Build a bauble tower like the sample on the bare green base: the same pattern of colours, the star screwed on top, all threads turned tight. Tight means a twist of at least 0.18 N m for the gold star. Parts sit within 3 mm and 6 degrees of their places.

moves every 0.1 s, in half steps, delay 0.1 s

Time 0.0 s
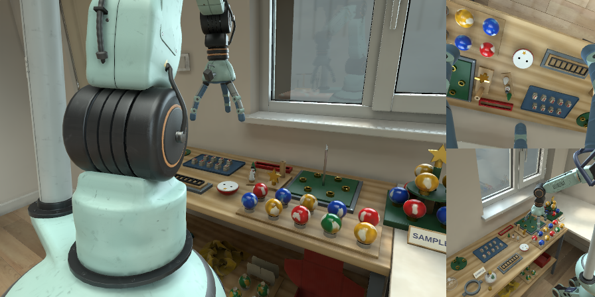C518 R497535442500600500430500571142t500418647i571541647m429541647e485431366

hold
B501501501
B502505502
B504509505
B507514507
B509519509
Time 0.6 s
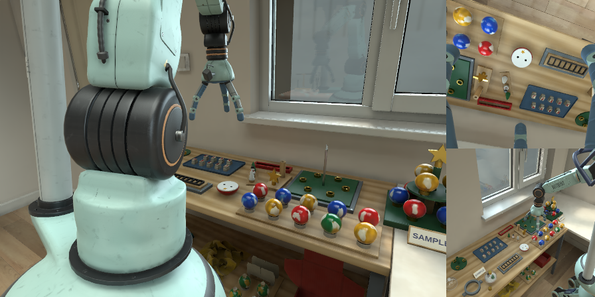C518 R495535444500600500429500571142t500418647i571541647m429541647e484431368

B511523511
B512526513
B514529515
B515532517
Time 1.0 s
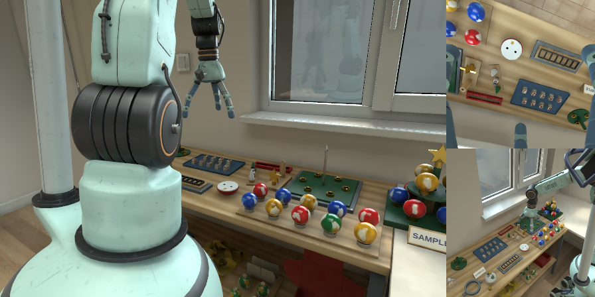C518 R488535455500600500427500568142t500418647i571541647m429541647e479431379

B516534518
B516536518
B517537519
B517537519
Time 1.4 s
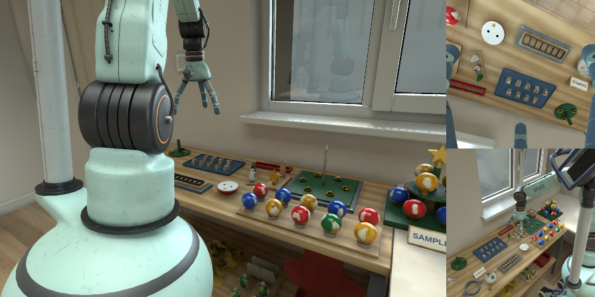C518 R476535471500600500423500564142t500418647i571541647m429541647e472431394

B517537518
B517536518
B516534518
B515533517
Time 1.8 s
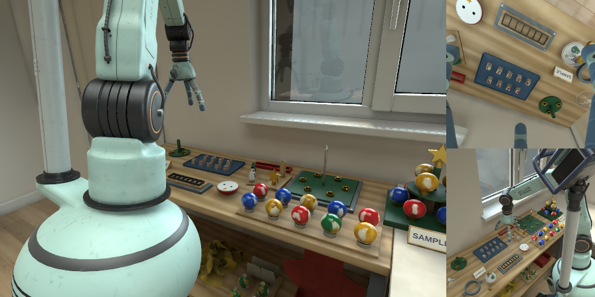C518 R462535488500600500420500560142t500418647i571541647m429541647e462431411

B514531515
B513528514
B512524513
B510520511
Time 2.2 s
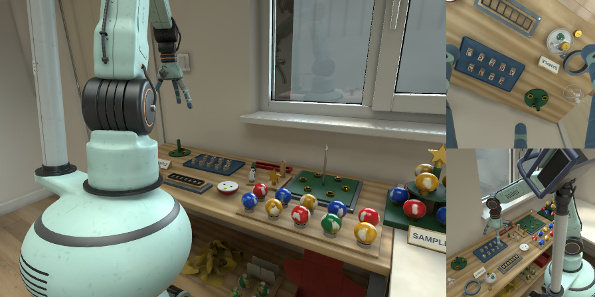C518 R450535501500600500417500556142t500418647i571541647m429541647e453431424

B508516508
B505512506
B503507504
hold
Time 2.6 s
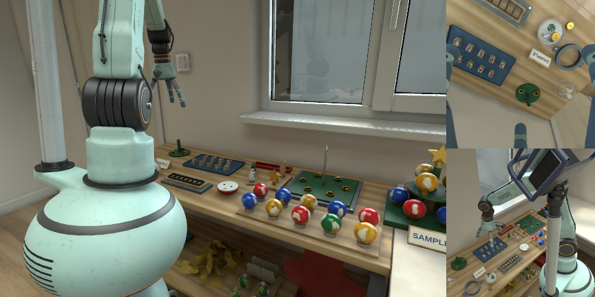C518 R443535508500600500415500553142t500418647i571541647m429541647e448431432

hold
hold
hold
hold
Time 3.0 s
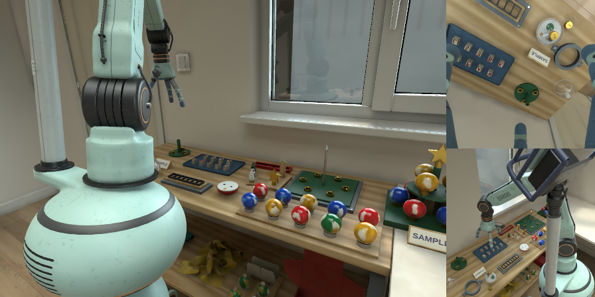C518 R442535508500600500415500553142t500418647i571541647m429541647e448431432

R514500488500502500500t500512500i490494500m510494500
R531500474500504500500
R548506463500506500500t500511500i491495500m509495500
R563514453500508500500t500507499i491495499m509495499
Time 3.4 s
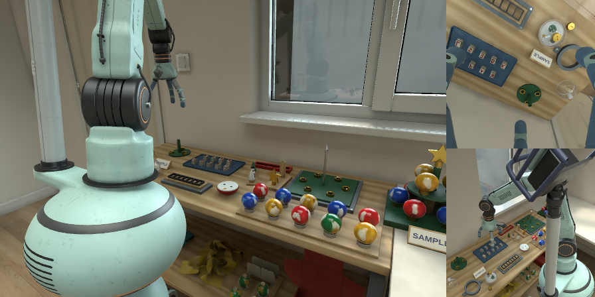C518 R446535506500600500416500554129t500427647i563536647m437536647e449431430

R571522445500508500500t500506500i491495500m509495500
R577526439499510498500t500505500i491495500m509495500
R579530438499510498500t500506500i490494500m510494500
R579534438499510498500t500507500i490494500m510494500
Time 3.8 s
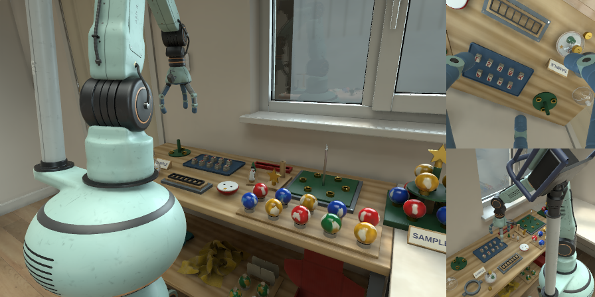C518 R461540494500600500420500560109t500435647i553531647m447531647e451428423

R579538438499510498500t500508500i490494500m510494500
R580540437501510497500t500508500i490494500m510494500
R577540439501510497500t500508500i496498500m504498500
R575542440499510498500t500508500i496498500m504498500
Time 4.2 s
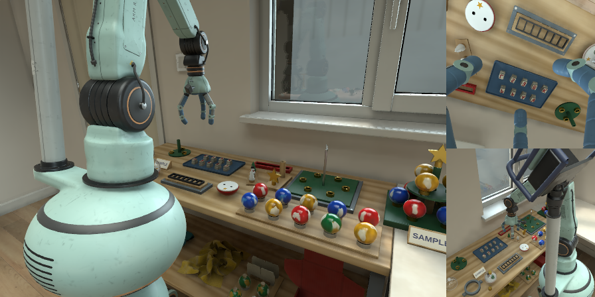C518 R479548480500600500425499566086t500444647i542524647m458524647e454428420

R578546441499510498500t500508500i497498500m503498500
R576548442499510498500t500500499i498499500m502499500
R575550440499510498500t500506499i489494498m511494498
R575552440499512498500t500505500i499499500m501499500
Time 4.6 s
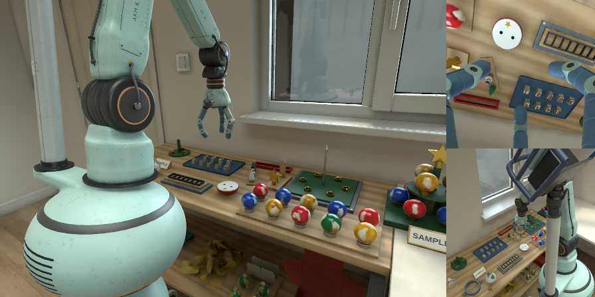C518 R495558467499600500430499571074t500453647i538522647m462522647e459430422

R575554443499512498500t500505500
R573556447499510498500t500503501
R573562447499510498500t500501500m498501500
R567564448501510497500
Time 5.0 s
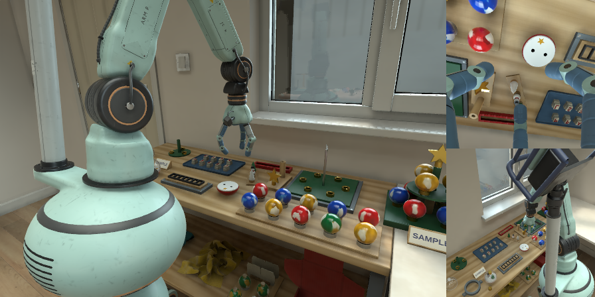C518 R511570455499600500436499577068t500457646i536520647m464520647e472434427

R557564455501508497500
R547560466499508498500
R532550479499506498500
R516536487499504498500
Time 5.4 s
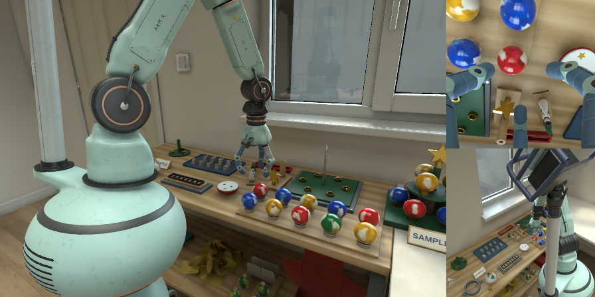C518 R524583445500600501442499581068t500458646i536521647m463521647e488443430

R506518494
R502506499
hold
hold
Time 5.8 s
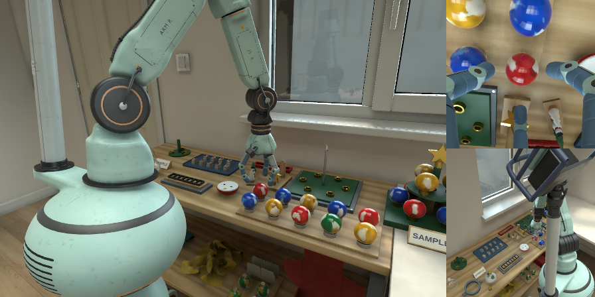C518 R526588443500600500443500582068t500458646i536521647m463521647e492446431

R497522499t500505500i495498500m505498500
R497542499
R500542500i495498500
R500534500t500505500i495497500m504497500
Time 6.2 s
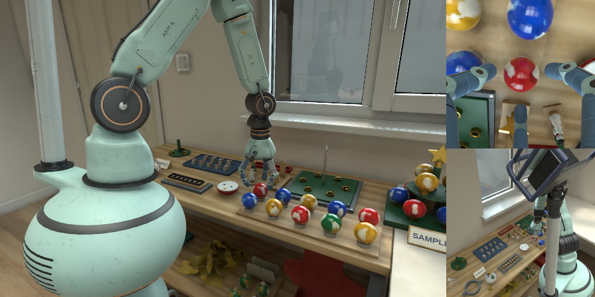C518 R526593443500600500443500582062t500461646i534520647m466520647e495449432

R500518500t500505500i495497500m504497500
R500506500t500505500i495497500m504497500
R500500500t500505500i495497500m505497500
Rt500505500i499499500m505498500
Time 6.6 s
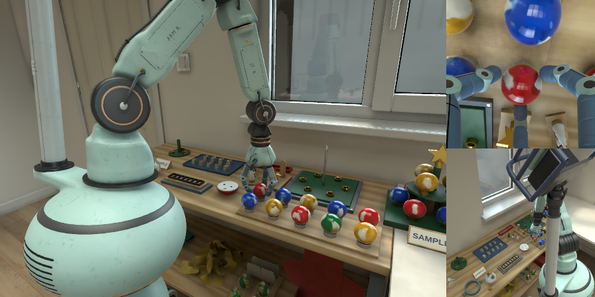C518 R526598443500600500443500582051t500467646i528517647m471517647e498453434

Rt500505500m505498500
Rt500503499i494496498m504498498
Rt500507497i486492495m510493496
Rt500512495i480489492m516490493
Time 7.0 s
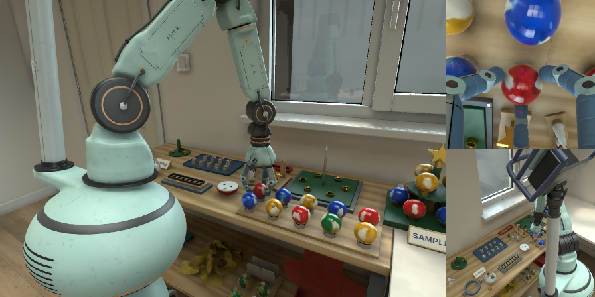C518 R526598443500600500443500582047t500470647i528516647m474516647e498453434

R500498500t500513495
R500482500m517491493
R502464503498504501500i483490493
R517452511498514501500
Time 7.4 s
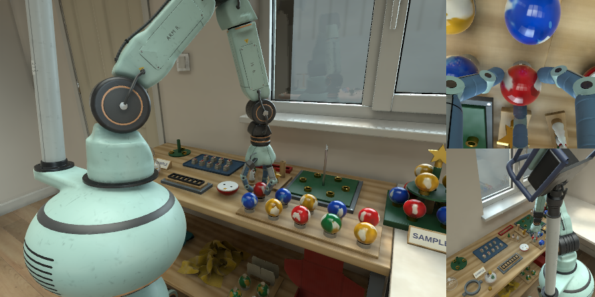C518 R526596443500600500443500582044t500470646i526516647m473515646e497452433

R533446521500524500500
R554450534500530500500
R571462542500534500500
R580472548500536500500
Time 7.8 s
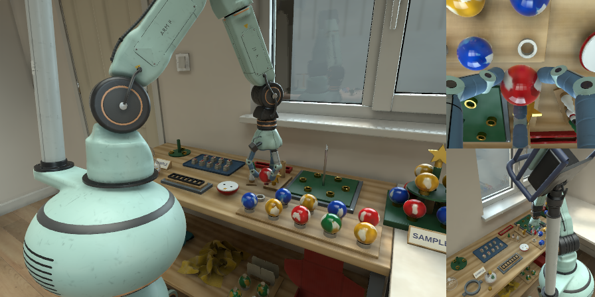C518 R533585447500600500457500590044t500470646i526516647m474515646e493447431

R581482549502536499500
R582488551502536499500
R583494553502536499500
R582500551502534499500
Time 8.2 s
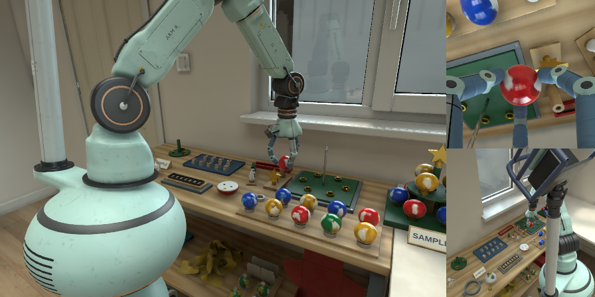C518 R551580458500600500484500599044t500470646i526516647m474515646e498453434

R581504549502534499500
R584512550501536497500
R581520549501536497500
R569526543502532499500
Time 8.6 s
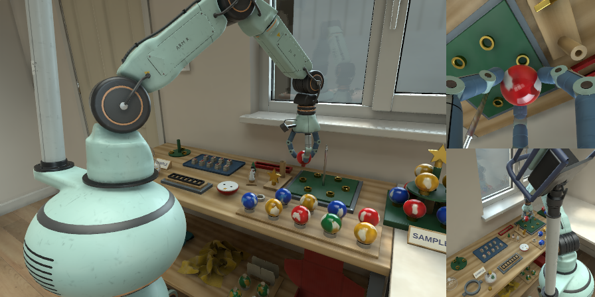C518 R570581470500600500511500599044t500470646i526516647m474515646e508465439

R557530534502528499500
R540530524501520497500
R523526513501514497500
R509514506
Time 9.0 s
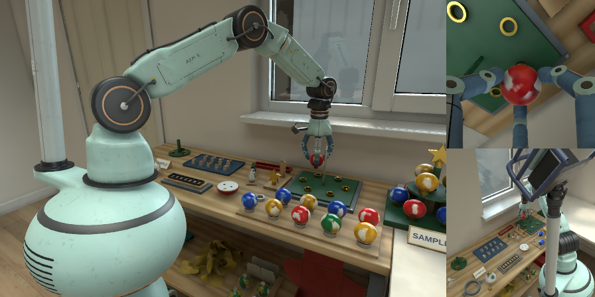C518 R582587477500600499532500595044t500470646i526516647m474515646e515481443

R501504502i483489493m517492493
R500500500
hold
hold
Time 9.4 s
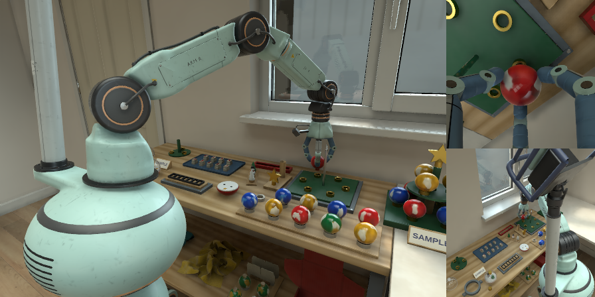C518 R583589478501600500535500594044t500470646i526515647m474515646e516483443

R502504499
R502508499
R502510499
R502510499502498499500
